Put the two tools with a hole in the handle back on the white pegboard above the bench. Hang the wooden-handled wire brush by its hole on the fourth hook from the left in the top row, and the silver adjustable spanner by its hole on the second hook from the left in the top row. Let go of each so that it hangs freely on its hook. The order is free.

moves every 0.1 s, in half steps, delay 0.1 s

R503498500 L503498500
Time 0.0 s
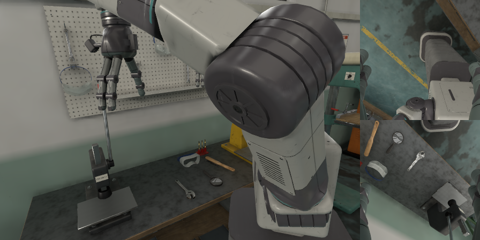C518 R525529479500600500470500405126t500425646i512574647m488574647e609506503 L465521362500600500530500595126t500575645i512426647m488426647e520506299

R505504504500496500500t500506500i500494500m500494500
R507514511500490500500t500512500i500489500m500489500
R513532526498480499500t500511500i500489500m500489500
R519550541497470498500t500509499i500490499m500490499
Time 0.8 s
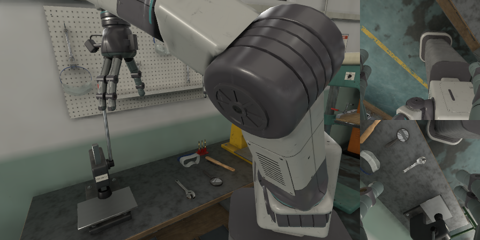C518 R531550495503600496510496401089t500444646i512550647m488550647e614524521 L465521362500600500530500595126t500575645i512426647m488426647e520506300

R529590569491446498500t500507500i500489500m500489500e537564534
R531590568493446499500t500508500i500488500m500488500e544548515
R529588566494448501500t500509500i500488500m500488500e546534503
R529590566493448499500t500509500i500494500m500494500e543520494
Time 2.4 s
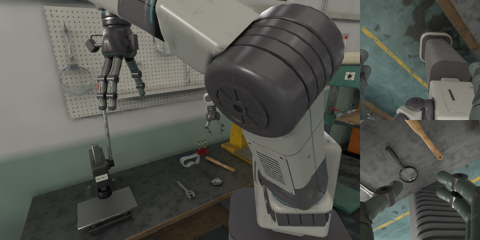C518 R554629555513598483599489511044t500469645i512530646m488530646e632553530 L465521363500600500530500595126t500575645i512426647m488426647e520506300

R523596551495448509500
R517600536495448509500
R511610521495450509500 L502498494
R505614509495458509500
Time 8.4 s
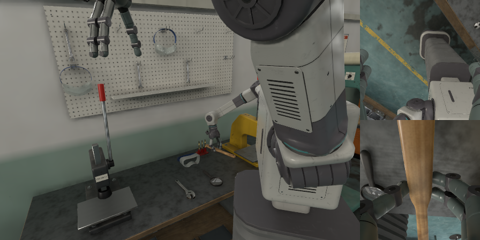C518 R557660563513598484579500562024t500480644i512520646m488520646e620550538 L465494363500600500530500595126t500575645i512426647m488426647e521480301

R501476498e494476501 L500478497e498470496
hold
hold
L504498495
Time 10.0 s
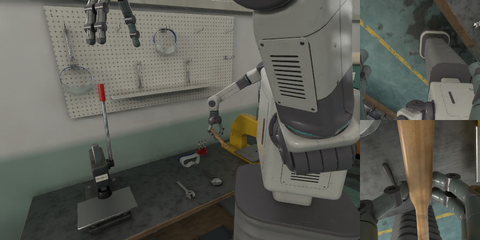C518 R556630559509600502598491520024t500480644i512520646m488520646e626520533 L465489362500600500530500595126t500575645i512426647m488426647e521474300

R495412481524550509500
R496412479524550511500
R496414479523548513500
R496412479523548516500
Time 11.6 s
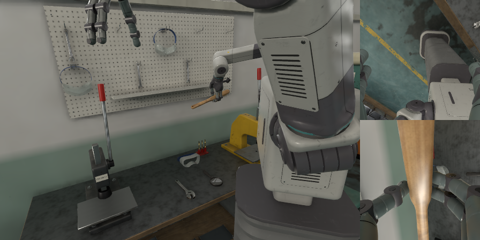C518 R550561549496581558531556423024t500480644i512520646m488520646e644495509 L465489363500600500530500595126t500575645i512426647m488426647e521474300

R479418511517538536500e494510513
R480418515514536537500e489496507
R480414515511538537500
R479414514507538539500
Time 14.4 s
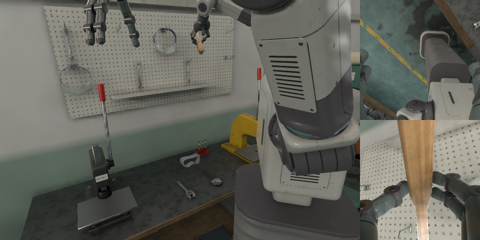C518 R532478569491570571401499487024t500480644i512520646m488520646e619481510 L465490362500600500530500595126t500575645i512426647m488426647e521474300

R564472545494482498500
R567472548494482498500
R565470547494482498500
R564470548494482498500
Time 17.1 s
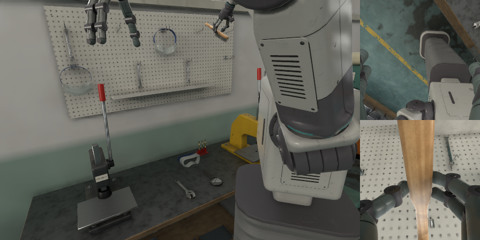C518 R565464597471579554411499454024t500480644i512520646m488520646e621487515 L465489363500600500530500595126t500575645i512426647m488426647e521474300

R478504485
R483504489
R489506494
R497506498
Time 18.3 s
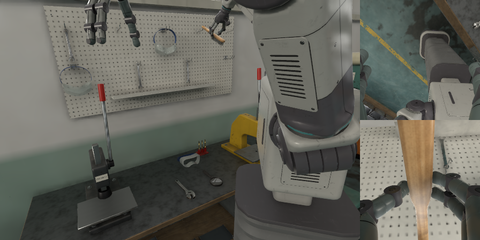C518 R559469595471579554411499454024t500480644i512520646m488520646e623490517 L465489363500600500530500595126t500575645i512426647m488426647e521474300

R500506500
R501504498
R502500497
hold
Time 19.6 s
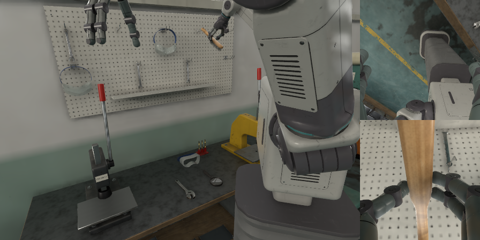C518 R557477599466568565411500454024t500480644i512520646m488520646e632501521 L465489363500600500530500595126t500575645i512426647m488426647e521474300

R492528514524500514500
R490526515526500513500
R489524517524500511500
R489524520524500511500
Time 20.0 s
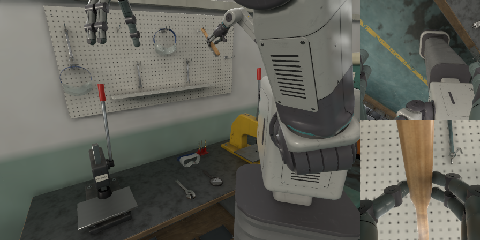C518 R555483604461552576411500454024t500480644i512520646m488520646e637517526 L465489363500600500530500595126t500575645i512426647m488426647e521474300

R488522521526500513500
R488518521524500514500
R487516523524500514500
R486516524526500513500
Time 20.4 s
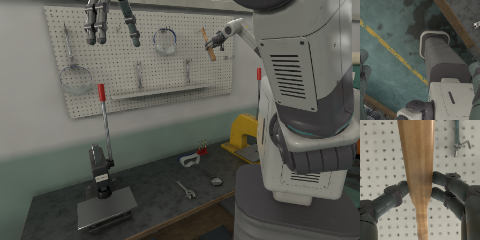C518 R552488609456534583412500453024t500480644i512520646m488520646e642526527 L465489363500600500530500595126t500575645i512426647m488426647e521474300

R487514526526500513500
R486512527526500513500
R485510529524500514500
R485508529524500514500
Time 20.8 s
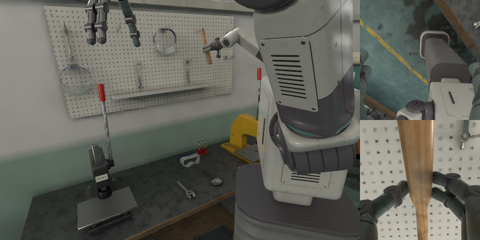C518 R548492616454514588411500454024t500480644i512520646m488520646e647528524 L465489363500600500530500595126t500575645i512426647m488426647e521474300

R486506527526500513500
R485504529526498513500
R485502529524498511500
R485500526521500512500
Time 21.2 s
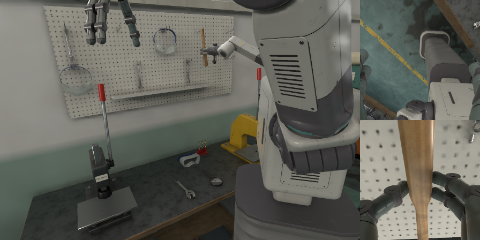C518 R545493622453496588412500453024t500480644i512520646m488520646e647530524 L465489363500600500530500595126t500575645i512426647m488426647e521474300

R487498523514500508500
R488496518508500503500
R493494512
R497494508
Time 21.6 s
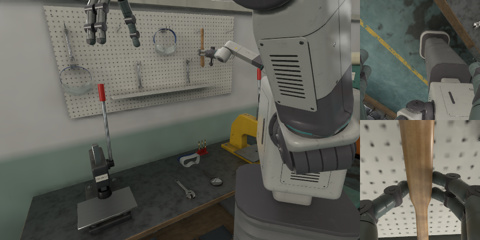C518 R542494628453486587412501453024t500480644i512520646m488520646e644533527 L465489363500600500530500595126t500575645i512426647m488426647e521474300

hold
hold
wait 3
R501492496
hold
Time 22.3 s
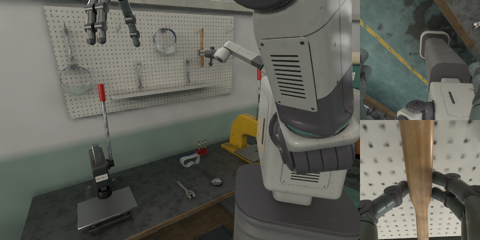C518 R541494629453486587412501453024t500480644i512520646m488520646e643533528 L465489363500600500530500595126t500575645i512426647m488426647e521474300

Rt500527488i500476490
hold
hold
R502494494502500501500t500514495i500488496m500488496
Rt500501500i500500501m500499500
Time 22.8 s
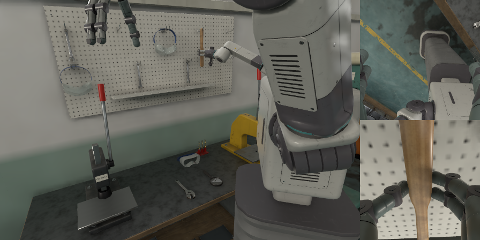C518 R541494629453486587412501453024t500479645i512520646m488520646e642533528 L465489363500600500530500595126t500575645i512426647m488426647e521474300

Rt500499500i500501500m500501500
Rt500499500i500501500m500501500
Rt500499499i500502499m500502500
R502498497t500498500i500502500m500502500
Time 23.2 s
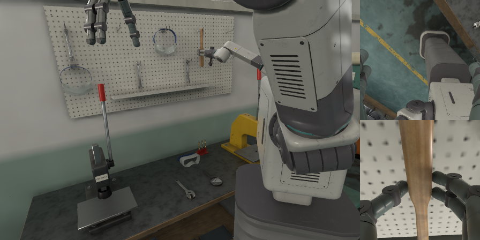C518 R541493629454485587412500453029t500477645i512523647m488522646e643533528 L465489362500600500530500595126t500575645i512426647m488426647e521474300

Rt500492500i500508500m500507500
Rm500507500
hold
hold
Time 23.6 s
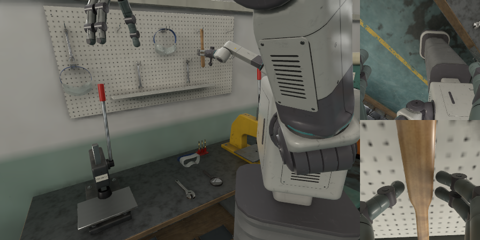C518 R541493629454485587412500453043t500469645i512530647m488529646e642533528 L465489363500600500530500595126t500575645i512426647m488426647e521474300

R505496491
R508498483
R515498471
R523502455
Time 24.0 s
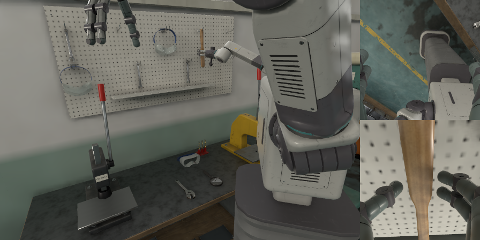C518 R543494626454485587412501453044t500469645i512531647m488530646e645533526 L465489363500600500530500595126t500575645i512426647m488426647e521474300

R533504439
R537508427
R540514420
R542520418
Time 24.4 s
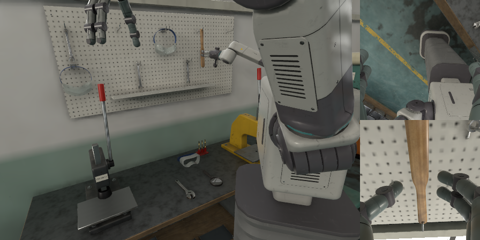C518 R550497613454485587412500453044t500469645i512531647m488530646e656533518 L465489362500600500530500595126t500575645i512426647m488426647e521474300

R540524420e555520447
R537526427e546544455
R529522441e529550470
R520514462e518538481
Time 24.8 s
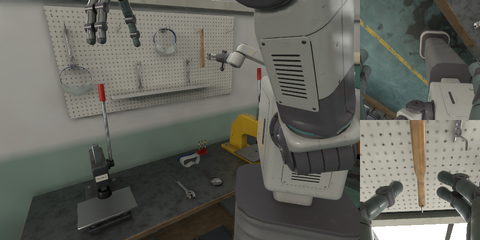C518 R558502598454485587412500453044t500469645i512531647m488530646e665540508 L465489362500600500530500595126t500575645i512426647m488426647e521474300

R510508477e510522487
R503500490
hold
hold
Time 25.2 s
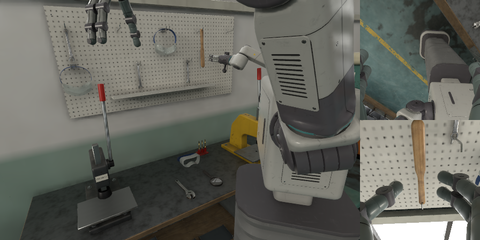C518 R559504595454485587412500453044t500469645i512531647m488530646e667543507 L465489363500600500530500595126t500575645i512426647m488426647e521474300

hold
hold
hold
R500496497
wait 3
R497504488495500496500t500494501i500506500m500507501
R491516475489500494500t500488501i500512500m500512501
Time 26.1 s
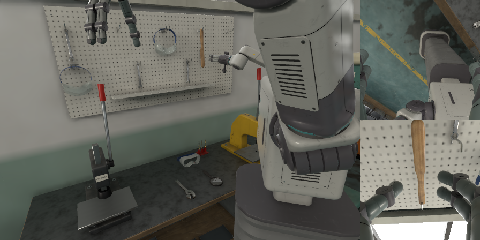C518 R559504596454486587412500453045t500469645i512531647m488530646e666543507 L465489363500600500530500595126t500575645i512426647m488426647e521474300

R484534456480500489500t500489500m500512500
R475548442473500486500t500493500
R467562426466500481500
R462572416459500478500m500501500
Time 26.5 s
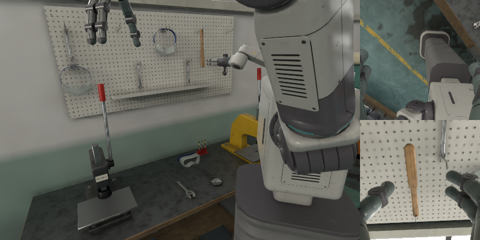C518 R554515584453507588412501453068t500457646i512542647m488543647e667539507 L465489362500600500530500595126t500575645i512426647m488426647e521474300

R460578412455500477500
R460576415457500476500
R461578418457500476500
R459578417457500476500
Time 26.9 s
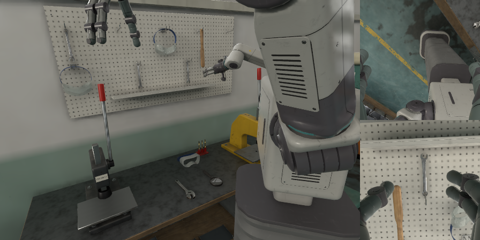C518 R547530569457537582412501453069t500457646i512542647m488543647e663535511 L465489362500600500530500595126t500575645i512426647m488426647e521474300

R459580414455500477500
R459578417456500478500
R461580421457500476500
R463582425457500476500
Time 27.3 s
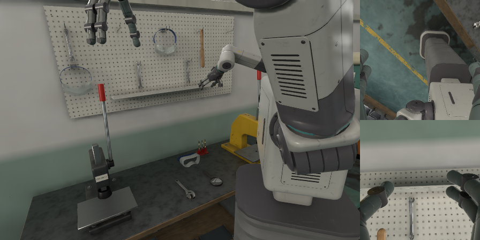C518 R537551549467570563412501453069t500457646i512542647m488543647e646533525 L465489363500600500530500595126t500575645i512426647m488426647e521474300

R463588427456500475500
R463592430456500478500
R464594436456500478500
R466594437459500478500
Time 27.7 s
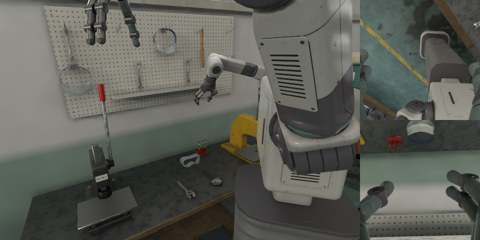C518 R530568536479589541412501452069t500457646i512542647m488543647e634535532 L465489363500600500530500595126t500575645i512426647m488426647e521474300

R464598436459500478500
R466596437459500481500
R465600434464500481500
R465600434473500486500
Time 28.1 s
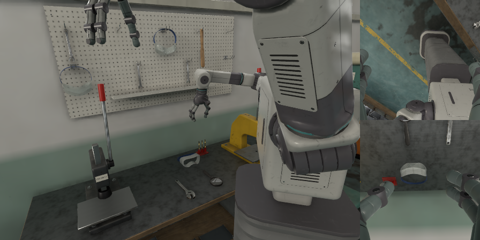C518 R523590522494599512412501453069t500457646i512542647m488543647e618541538 L465489363500600500530500595126t500575645i512426647m488426647e521474300

R465598434482498491500
R467598433490498497500
R468596434
R470594435e441542497
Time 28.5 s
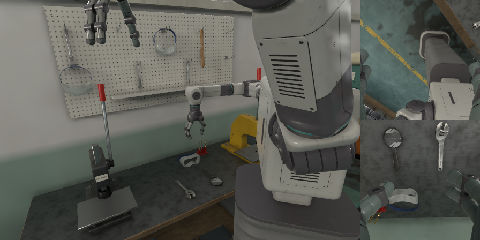C518 R515614507500600500412501452069t500457646i512542647m488543647e602553540 L465489363500600500530500595126t500575645i512426647m488426647e521474300

R475576445500500500500e451536497
R483552461
R485540470e478540493
R488538473e482566484
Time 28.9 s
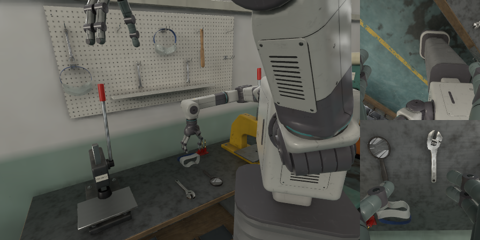C518 R510628498501600500412501452069t500457646i512542647m488543647e594561539 L465489362500600500530500595126t500575645i512426647m488426647e521474300

R486546469e484586475
R481570457e479604463
R474592449e472604455
R478608454e475584457
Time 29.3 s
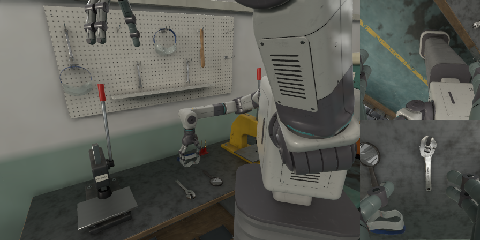C518 R506642490501600500412501452069t500457646i512542647m488543647e589580532 L465489362500600500530500595126t500575645i512426647m488426647e521474300

R485614468
R494616482
R499616492
R504608498
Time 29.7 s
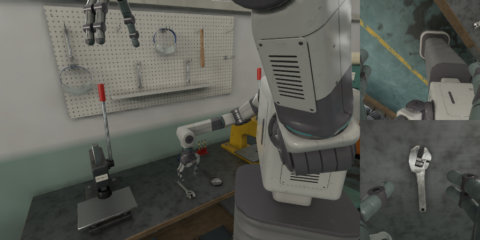C518 R503667485501600500412501452069t500457646i512542647m488543647e587591525 L465489362500600500530500595126t500575645i512426647m488426647e521474300

R503590500
R503560500
R501536498
R500514500
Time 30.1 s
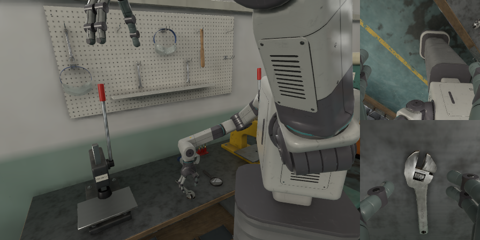C518 R504681485501600500412501452069t500457646i512542647m488543647e586596521 L465489362500600500530500595126t500575645i512426647m488426647e521474300

hold
hold
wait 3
R502498501
hold
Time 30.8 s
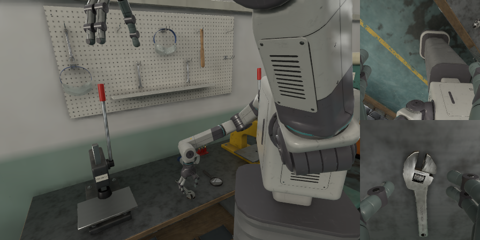C518 R504682485501600500412501452069t500457646i512542647m488543647e586596521 L465489362500600500530500595126t500575645i512426647m488426647e521474300

hold
hold
R504504498
R505512497500498500500
R505524494
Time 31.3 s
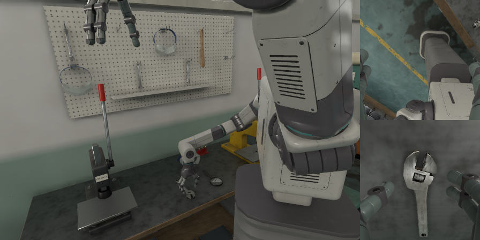C518 R504683486500600500412501452069t500457646i512542647m488543647e586596521 L465489362500600500530500595126t500575645i512426647m488426647e521474300

R504532495
R504532498
R504528498
R501518498
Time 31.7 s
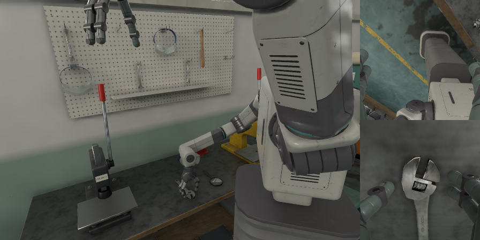C518 R504690485501600500413501451069t500457646i512542647m488543647e586599519 L465489362500600500530500595126t500575645i512426647m488426647e521474300

R501510498
hold
hold
R503500500500500500500i500501500
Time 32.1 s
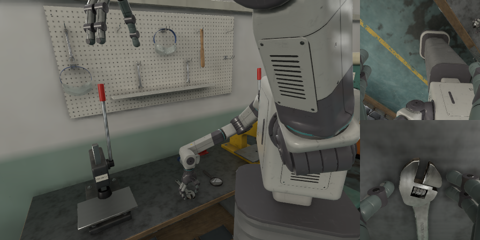C518 R504692485500600500413500451068t500457646i512542646m488542646e586600518 L465489362500600500530500595126t500575645i512426647m488426647e521474300

Rt500505500i500495500m500495500
hold
Rt500505500
Rt500505500i500495500m500495500
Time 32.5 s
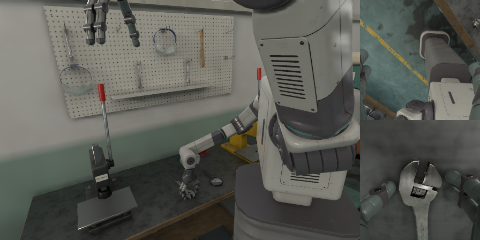C518 R504692485500600500413500451062t500461646i512539646m488540646e586600518 L465489362500600500530500595126t500575645i512426647m488426647e521474300

Rt500505500i500495500m500495500
Rt500505500i500495500m500495500
Rt500505499i500495500m500495500
Rt500500499i500495500m500495500
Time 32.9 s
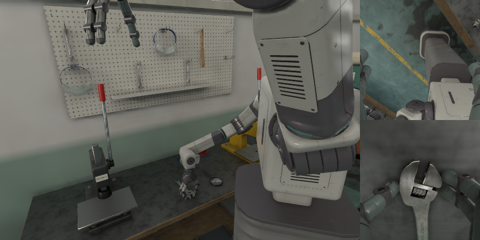C518 R504692485500600500413500451054t500465646i512535646m488535646e586600518 L465489362500600500530500595126t500575645i512426647m488426647e521474300

Ri500500501m500495500
Rm500495500
Ri500501500m500495500
Rm500495500
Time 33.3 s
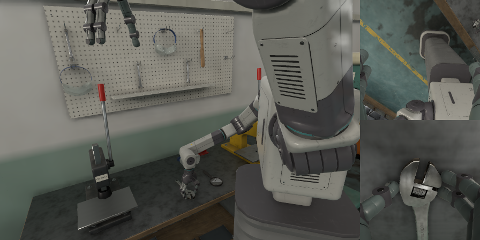C518 R504692485500600500413500451051t500464645i512535647m488529646e586600518 L465489362500600500530500595126t500575645i512426647m488426647e521474300

Rm500495500
Rt500511499i500491499m500492499
Rt500523494i500482496m500484495
Rt500532489i500475493m500477492
hold
Rt500531489i500474493m500476492
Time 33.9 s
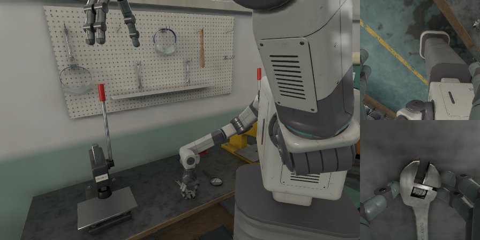C518 R504692485500600500413500451046t500467645i512533646m488527646e586600518 L465489362500600500530500595126t500575645i512426647m488426647e521474300

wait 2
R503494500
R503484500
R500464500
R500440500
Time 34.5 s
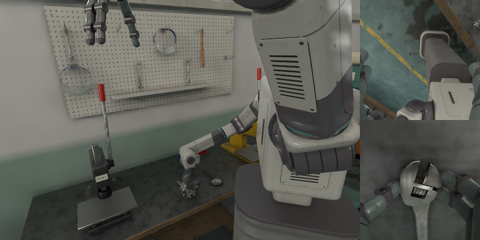C518 R505690485500600500413500451046t500467645i512533646m488527646e586599519 L465489362500600500530500595126t500575645i512426647m488426647e521474300

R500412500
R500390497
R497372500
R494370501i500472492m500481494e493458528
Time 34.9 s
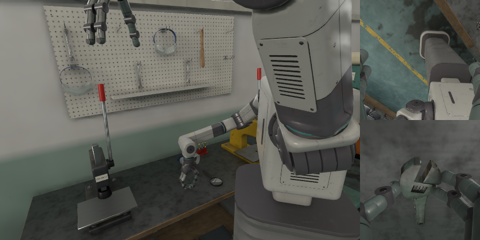C518 R504672485500600500413500451043t500468645i512534646m488523645e587594523 L465489362500600500530500595126t500575645i512426647m488426647e521474300

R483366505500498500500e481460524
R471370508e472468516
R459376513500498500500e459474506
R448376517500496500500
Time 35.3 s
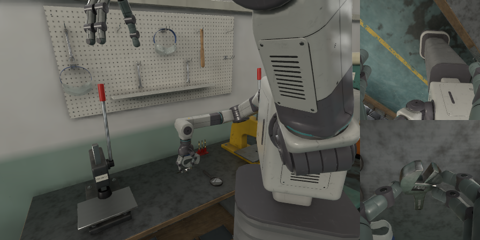C518 R499642487500600500413500450043t500468644i512534646m488523646e583585528 L465489362500600500530500595126t500575645i512426647m488426647e521474300

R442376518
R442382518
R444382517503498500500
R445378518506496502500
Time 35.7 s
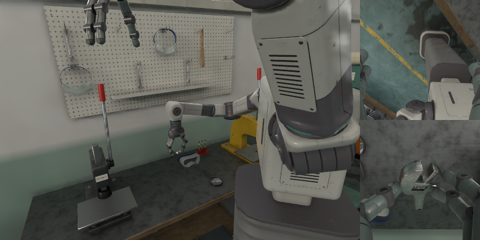C518 R486618491500600500414500448043t500468644i512534646m488523646e570579527 L465489362500600500530500595126t500575645i512426647m488426647e521474300

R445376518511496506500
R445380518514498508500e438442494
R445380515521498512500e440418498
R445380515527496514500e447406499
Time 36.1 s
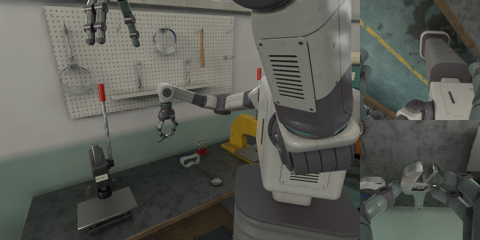C518 R474593495495599509415501447043t500468644i512534646m488523646e557567526 L465489362500600500530500595126t500575645i512426647m488426647e522474300

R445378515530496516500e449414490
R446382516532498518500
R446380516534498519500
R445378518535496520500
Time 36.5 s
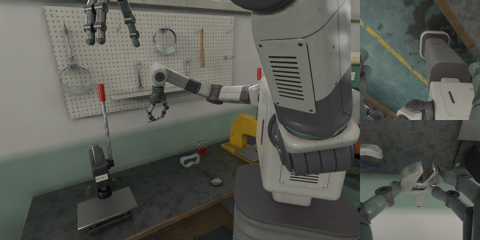C518 R462569500484594530416503445043t500468644i512534646m488523646e547551523 L465489362500600500530500595126t500575645i512426647m488426647e522474300

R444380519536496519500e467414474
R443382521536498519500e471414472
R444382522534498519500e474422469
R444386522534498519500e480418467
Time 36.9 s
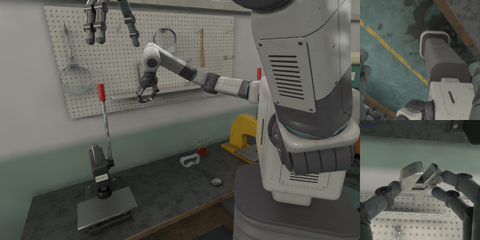C518 R449545505472581551417506445043t500468644i512534646m488523646e541534518 L465490362500600500530500595126t500575645i512426647m488426647e522474300

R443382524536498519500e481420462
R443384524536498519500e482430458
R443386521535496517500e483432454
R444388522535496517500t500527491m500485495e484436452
